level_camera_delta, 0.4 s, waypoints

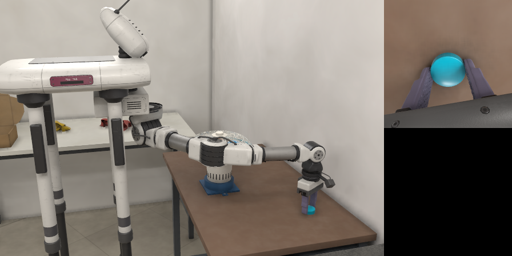R 432 695 1262, 1 100 0, -72 0 -70, 47. Base. Camera 710, 0 29 96, 100 1 0

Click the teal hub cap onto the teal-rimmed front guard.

R499481501500500500489 B500500500
